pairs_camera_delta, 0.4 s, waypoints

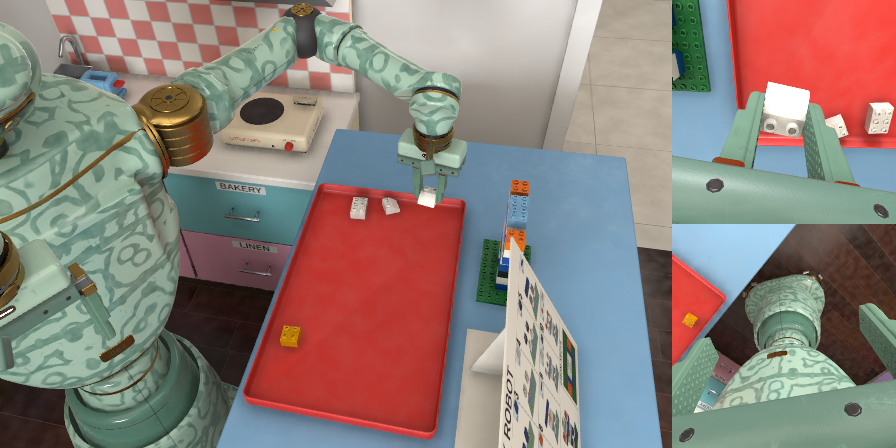R -274 132 573, 6 69 73, -74 52 -42, 110. L 172 -58 1122, 6 69 72, -91 -27 33, 30. Base. Camera 964, -6 -68 -73

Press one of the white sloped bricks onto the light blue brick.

R: rotation rx=+0.1 ry=+0.0 rz=+0.0 | L: position x=+99 y=-10 z=-84 rotation rx=-0.2 ry=-5.0 rz=-6.2 grip=-30 | base forward=+0 left=+0 turn_left=+0.0
